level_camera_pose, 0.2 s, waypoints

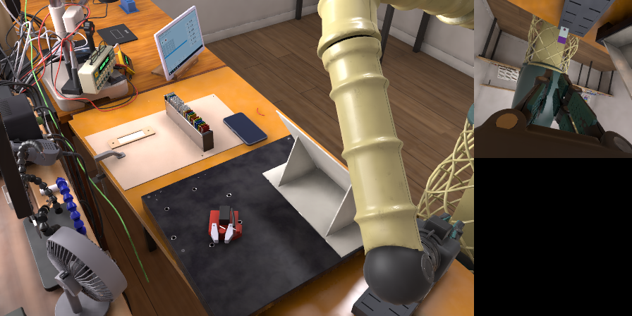R 358 606 481, 64 44 63, -70 -1 71, 12. Base. Camera 824, 0 67 74, 100 1 0
R589652370564544563430499571012 B500500500

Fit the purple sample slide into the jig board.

R595661375565539565430500571012
